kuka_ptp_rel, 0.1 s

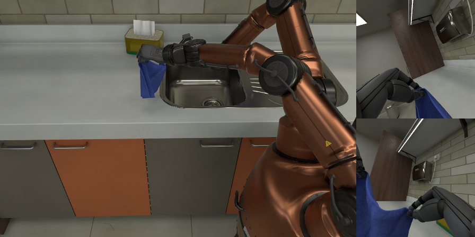R joints 93 37 40 112 -57 -55 37, 435 -553 1078, 88 17 -44, 44 -67 60, 0, tips 10 32 105, 14 41 105, 5 38 53, -8 36 47. L joints -74 84 -39 50 121 -23 -51, 504 -437 1147, 46 -53 -71, -87 -9 -49, 0, tips 13 -32 106, 14 -44 106, 5 -38 53, -9 -36 47. Torso joints 185. Camera 409 463 1665, -3 -75 -66, -100 3 1

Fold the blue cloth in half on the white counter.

R: PTP_REL {A1 -2.12, A2 0.80, A3 -0.63, A4 -4.80, A5 -3.34, A6 2.68, A7 1.15}
R: GRIP(0.3)
L: PTP_REL {A1 0.55, A2 0.83, A3 -1.34, A4 -0.05, A5 -0.48, A6 1.73, A7 2.93}
